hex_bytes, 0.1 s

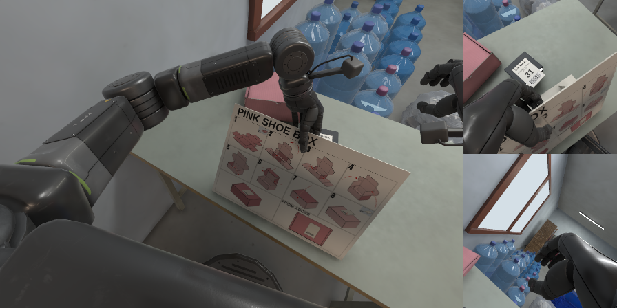R 383 292 337, 13 74 66, 15 -67 73, 31, tips 15 24 124, 21 69 125, 4 70 126, -12 70 122, -27 72 109. L 183 427 311, 2 80 -60, -61 -47 -64, 34, tips 15 -22 124, 21 -71 125, 4 -71 125, -12 -72 122, -27 -74 109. Base. Head 17 56. Camera 668, 0 83 55, 100 0 0

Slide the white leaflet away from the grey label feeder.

800800800800800800AE4800800800800800800800800800800800800800800800800800800800800800B677FF7C07FF80083F80080083F7FF800841800801840800800800800800800
